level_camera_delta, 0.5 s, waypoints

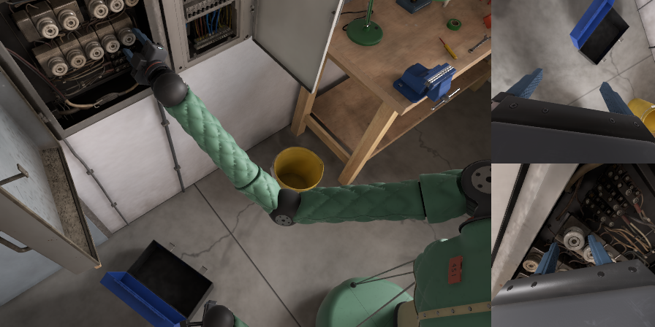R -291 731 790, -59 0 81, -51 78 -37, 56. L -89 1319 114, -26 96 4, 15 0 99, 110. Camera 2042, 3 87 49, 100 -4 0

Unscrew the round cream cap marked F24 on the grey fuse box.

R489500517496500505500 L500500500
